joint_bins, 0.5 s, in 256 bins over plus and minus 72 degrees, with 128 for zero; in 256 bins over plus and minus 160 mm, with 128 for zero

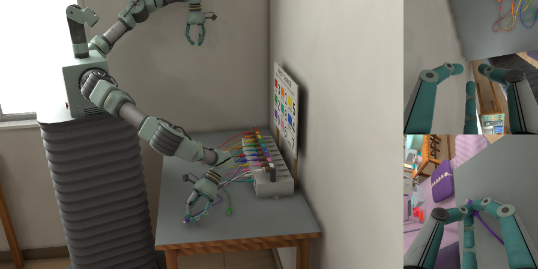R joints 51 61 -88 79 126 -134 50, 256 -528 43, -71 -28 -64, 60 23 -76, 4, tips 0 -3 144, 13 3 145, -13 3 145. L joints 129 10 -132 43 -84 123 -110, 600 177 528, 0 0 -100, 0 -100 0, 30, tips 0 23 147, 20 -11 147, -20 -11 147. Torso joints 443. Camera -118 -1737 902, 32 86 -39, 93 -37 -7

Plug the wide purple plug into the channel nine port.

130 129 127 134 126 126 129 0 128 128 128 127 129 128 129 128 127 128 128 128 128 128 128 128 55 128 128 128 128 128 128 128 128 128 128
